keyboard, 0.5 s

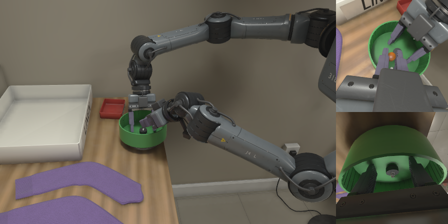R -58 606 794, 8 89 -46, 98 1 19, 69. L -42 539 741, -59 66 47, 62 0 78, 17. Base. Camera 649, 3 56 83, 100 -5 0

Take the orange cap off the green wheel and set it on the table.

R> a3 r17 s5 i9 j2 L> a22 f33 s86 q24 x17
